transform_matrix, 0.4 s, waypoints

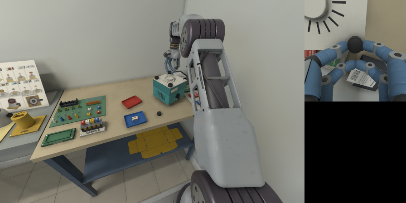R 1007 -226 171, 0 1 -100, 92 39 0, 21, tips 18 -18 147, 18 19 146, -18 6 142, -18 -5 142. Base. Head -19 39. Camera 320 162 503, 74 -26 -63, -33 -94 0
matrix: -0.385 0.923 0.002 1.007 0.923 0.385 0.007 -0.226 0.006 0.005 -1.000 0.171; gripper: 0.021; thumb: 0.018 -0.018 0.147; index: 0.018 0.019 0.146; middle: -0.018 0.006 0.142; ring: -0.018 -0.005 0.142
base: 0.000 0.000 0.000
head: -0.334 0.677

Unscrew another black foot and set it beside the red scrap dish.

matrix: -0.976 0.220 0.000 1.018 0.220 0.976 0.000 -0.213 0.000 0.000 -1.000 0.170; gripper: 0.006; thumb: 0.018 0.000 0.139; index: 0.018 -0.006 0.136; middle: -0.018 -0.005 0.136; ring: -0.018 0.006 0.136
